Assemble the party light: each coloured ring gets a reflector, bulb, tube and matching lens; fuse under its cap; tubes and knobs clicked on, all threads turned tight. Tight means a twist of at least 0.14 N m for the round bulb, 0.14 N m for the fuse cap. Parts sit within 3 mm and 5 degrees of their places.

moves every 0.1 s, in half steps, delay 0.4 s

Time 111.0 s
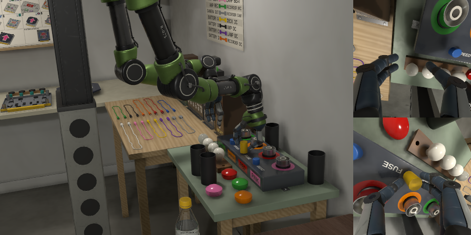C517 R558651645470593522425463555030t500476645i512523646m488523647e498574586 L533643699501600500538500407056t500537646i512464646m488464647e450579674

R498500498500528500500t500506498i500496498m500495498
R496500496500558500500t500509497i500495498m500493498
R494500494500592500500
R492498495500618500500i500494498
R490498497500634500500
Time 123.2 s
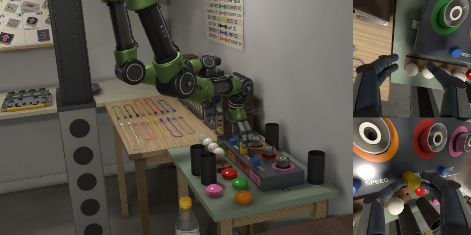C517 R556652646518592466542462418034t500474645i512525647m488525646e496574588 L533643699501600500538500407056t500537646i512464646m488464647e450579674

R497498492500358502500
R499500492500358500500
R501498492500360500500
R501498492498360500500
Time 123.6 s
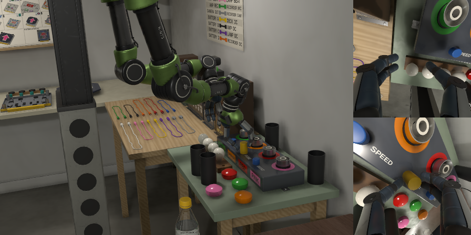C517 R556652645537592489589462474034t500474645i512525647m488525646e493575585 L533643699501600500538500407056t500537646i512464646m488464647e450579674

R504498494498360500500
R504500494498358500500
R506500496498358500500
R506498496498358500500
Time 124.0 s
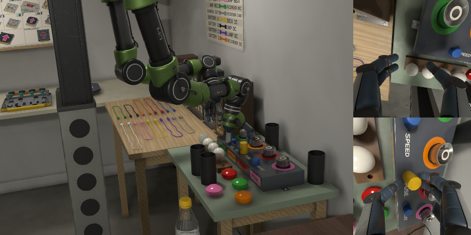C517 R556652645533592520579462548034t500474645i512525647m488525646e492576582 L533643699501600500538500407056t500537646i512464646m488464647e450579674

R506498498498358500500
R504498500500358498500
R504498502500358498500
R504498502500362498500
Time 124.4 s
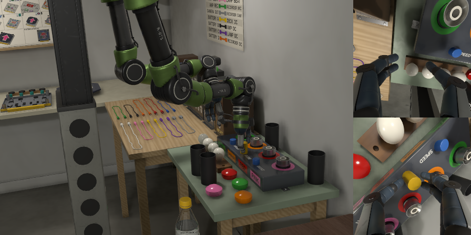C517 R557652645508592537519462590034t500474645i512525647m488525646e493576583 L533643699501600500538500407056t500537646i512464646m488464647e450579674

R504500502498378498500
R502498502500400498500
R500498500500436498500
R500498500
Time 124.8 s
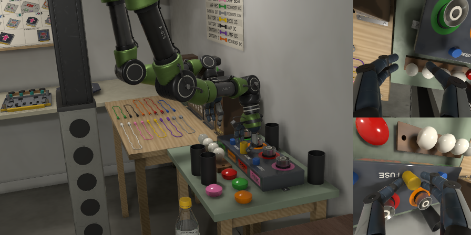C517 R557652645478592531447462575034t500474645i512525647m488525646e497575585 L533643699501600500538500407056t500537646i512464646m488464647e450579674

R500498498500488500500
hold
hold
hold
